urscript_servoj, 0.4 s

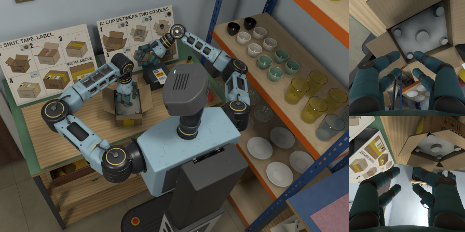R joints 76 41 -65 79 -65 70 25, 574 -86 240, 8 76 -64, -99 -2 -16, 22, tips 19 -19 131, 19 19 131, -19 19 131, -19 -19 131. L joints 89 29 -81 103 -87 92 30, 433 38 189, -2 -11 -99, 72 -69 6, 22, tips 18 19 131, 19 -19 131, -19 -19 131, -19 19 131. Torso joints 680. Base. Camera -367 389 1278, 47 -37 -80, -47 -87 12
servoj([1.3185, 0.7173, -1.1382, 1.3739, -1.1364, 1.2183, 0.4409]) # right
rq_move(205) # right
set_thumb([0.019, -0.019, 0.131]) # right
set_index([0.019, 0.019, 0.131]) # right
set_middle([-0.019, 0.019, 0.131]) # right
set_ring([-0.019, -0.019, 0.131]) # right
servoj([1.5476, 0.5049, -1.4213, 1.7989, -1.5153, 1.6092, 0.5256]) # left
rq_move(206) # left
set_thumb([0.018, 0.019, 0.131]) # left
set_index([0.019, -0.019, 0.131]) # left
set_middle([-0.019, -0.019, 0.131]) # left
set_ring([-0.019, 0.019, 0.131]) # left
set_torso([0.680])
set_base([0.000, 0.000, 0.0000])

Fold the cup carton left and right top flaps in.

servoj([1.4663, 0.4106, -1.2547, 1.0609, -1.4098, 1.3334, -0.2641]) # right
rq_move(204) # right
set_thumb([0.019, -0.020, 0.131]) # right
servoj([1.4028, 0.8194, -1.2770, 2.1526, -1.3913, 1.4850, -0.2425]) # left
set_base([0.000, 0.000, 0.0001])
